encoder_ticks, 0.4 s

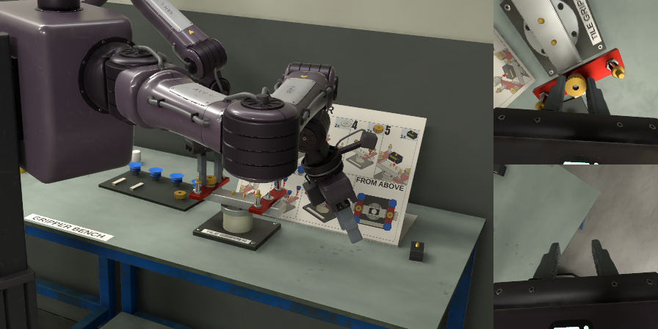R joints 93 96 -92 134 -80 -23 -26, 389 -405 183, 37 -21 -91, -49 -87 0, 44. L joints 116 15 -129 107 -53 15 -101, 433 61 119, 0 0 -100, -99 16 0, 28. Torso joints 765. Base. Camera -486 -1145 714, 61 71 -35, 77 -64 3
3102,3142,1000,3567,1139,1786,1756,44,3363,2221,583,3268,1444,2215,900,28,765,0,0,2048

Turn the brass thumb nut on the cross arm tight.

3102,3142,1000,3567,1138,1787,1756,44,3392,2200,547,3273,1485,2234,332,0,765,0,0,2048
